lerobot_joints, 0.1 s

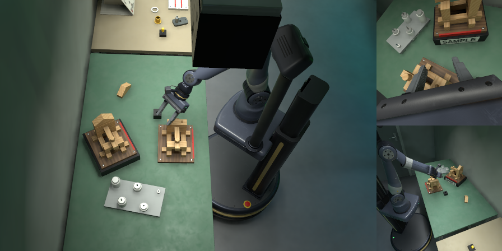R joints -45 15 112 -123 -27 -79, 314 376 176, 14 67 -73, 98 -20 0, 56. Torso joints 505. Base. Camera -203 1100 1620, 24 -45 -86, -81 -58 8
{"j1.pos": -45.3, "j2.pos": 14.5, "j3.pos": 111.5, "j4.pos": -123.3, "j5.pos": -26.6, "j6.pos": -79.2, "grip.pos": 51, "t1.pos": 505.0, "forward.pos": 0.0, "left.pos": 0.0, "turn_left.pos": 0.0}

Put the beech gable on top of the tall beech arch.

{"j1.pos": -37.9, "j2.pos": 18.6, "j3.pos": 106.5, "j4.pos": -124.8, "j5.pos": -33.1, "j6.pos": -82.9, "grip.pos": 51, "t1.pos": 505.0, "forward.pos": 0.0, "left.pos": -0.1, "turn_left.pos": 0.0}
